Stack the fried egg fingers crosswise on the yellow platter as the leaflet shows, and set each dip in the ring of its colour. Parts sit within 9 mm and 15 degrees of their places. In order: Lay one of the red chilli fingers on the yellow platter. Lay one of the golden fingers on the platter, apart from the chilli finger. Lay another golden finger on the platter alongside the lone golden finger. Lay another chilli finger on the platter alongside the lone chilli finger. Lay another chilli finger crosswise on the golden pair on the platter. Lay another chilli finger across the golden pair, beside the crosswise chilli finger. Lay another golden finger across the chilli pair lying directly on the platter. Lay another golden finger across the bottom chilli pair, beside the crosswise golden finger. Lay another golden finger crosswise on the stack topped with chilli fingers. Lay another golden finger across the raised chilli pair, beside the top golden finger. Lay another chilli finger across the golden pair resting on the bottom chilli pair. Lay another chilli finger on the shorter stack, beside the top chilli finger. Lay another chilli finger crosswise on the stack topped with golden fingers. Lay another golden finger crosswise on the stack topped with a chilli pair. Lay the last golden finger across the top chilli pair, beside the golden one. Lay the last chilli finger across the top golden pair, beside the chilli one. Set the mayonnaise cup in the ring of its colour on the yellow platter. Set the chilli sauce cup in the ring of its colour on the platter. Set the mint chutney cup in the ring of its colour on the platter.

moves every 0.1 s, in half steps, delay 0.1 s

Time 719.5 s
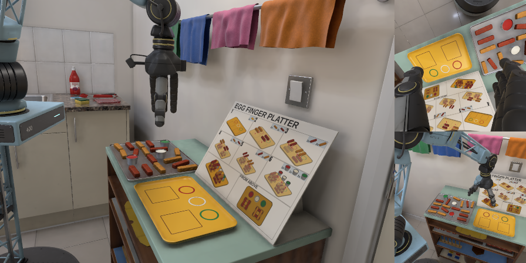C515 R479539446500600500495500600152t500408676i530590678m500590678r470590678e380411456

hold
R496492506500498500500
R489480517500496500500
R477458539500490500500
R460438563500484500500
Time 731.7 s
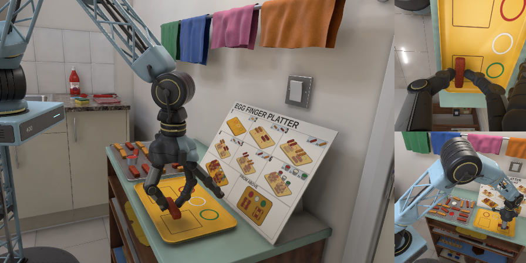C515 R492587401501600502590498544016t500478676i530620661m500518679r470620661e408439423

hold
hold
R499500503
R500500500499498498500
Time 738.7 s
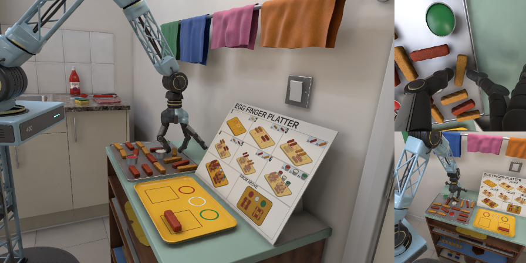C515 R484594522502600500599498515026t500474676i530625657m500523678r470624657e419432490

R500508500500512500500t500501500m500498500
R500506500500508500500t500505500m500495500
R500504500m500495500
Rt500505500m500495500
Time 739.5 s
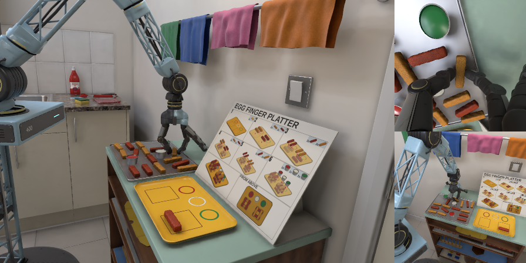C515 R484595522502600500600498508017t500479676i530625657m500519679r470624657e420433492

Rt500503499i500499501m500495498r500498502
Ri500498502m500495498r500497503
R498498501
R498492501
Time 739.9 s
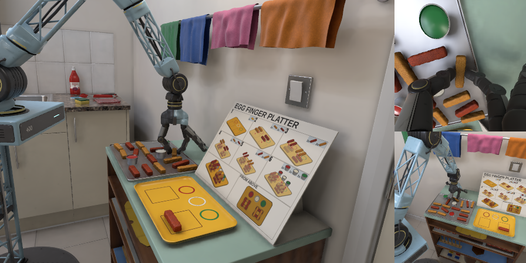C515 R484595522502600500600498508017t500479676i530624658m500519679r470623658e420433492

R500482500i500499501r500498501
R499470498r500499501
R495454491
R488444481500498500500
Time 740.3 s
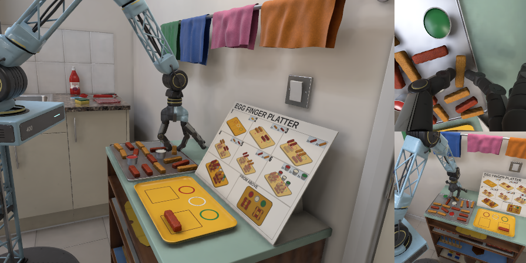C515 R483592522502600500600498508017t500479676i530623659m500519679r470620660e418431491

R475450456500494500500
R463468433500490500500
R455486406501488502500
R455496389501486502500
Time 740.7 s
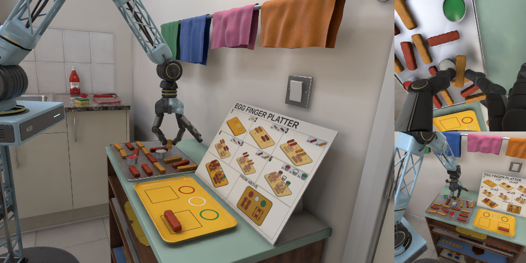C515 R478582512503600500599497513017t500479676i530622659m500519679r470621660e409424486

R461500376500484500500
R470500372498484501500
R482500370498484501500
R496500368499486503500
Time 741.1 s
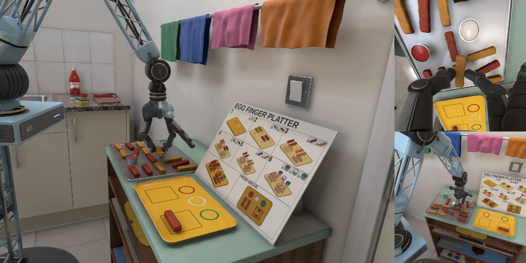C515 R471582487502600500597498523017t500479676i530622659m500519679r470621661e402419473

R512500369500486500500e496508422
R526500372500486500500e503516424
R540502375498484501500e510522427
R548504381498484501500
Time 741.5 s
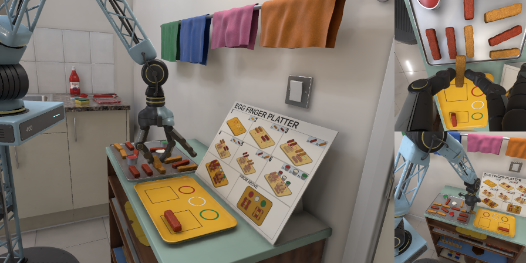C515 R473582464502600501595497532017t500479676i530622659m500519679r470621661e401420457

R551516394498486501500
R551528410500488500500
R541530439499492498500
R527524464
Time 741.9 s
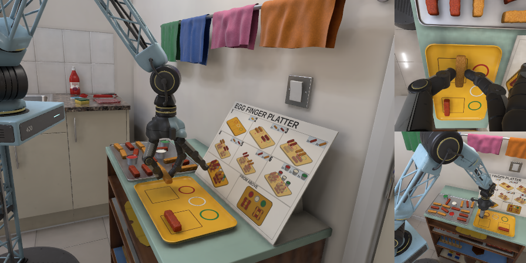C515 R484586440501600502590498543017t500479676i530622659m500519679r470621661e406428444

R511512485497498499500
hold
hold
hold
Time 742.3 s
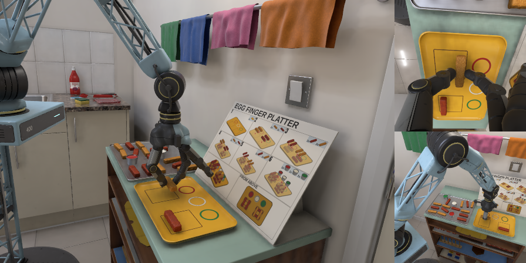C515 R487588437501600501590498544017t500479676i530622659m500519679r470621661e409431441

hold
hold
R500510500500498500500
R500520500
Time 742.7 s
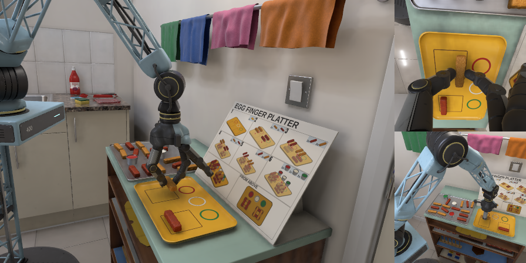C515 R487588437502600501590498544017t500479676i530622659m500519679r470621661e409431441

R500528500500498500500
R500526500
R500518500t500501499m500497499r500501499
R500510500t500498499i500501499m500501499r500503498
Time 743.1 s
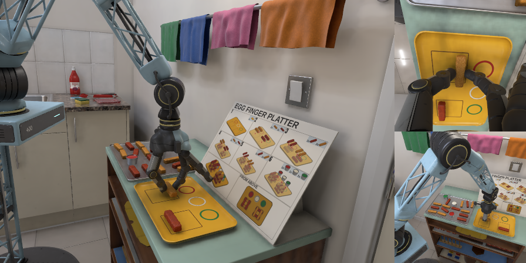C515 R487593437501600501589498545017t500479676i530622659m500519679r470621661e412434440

Rt500496499i500502498m500504499r500504497
hold
Ri500503497
Rt500499500r500501499
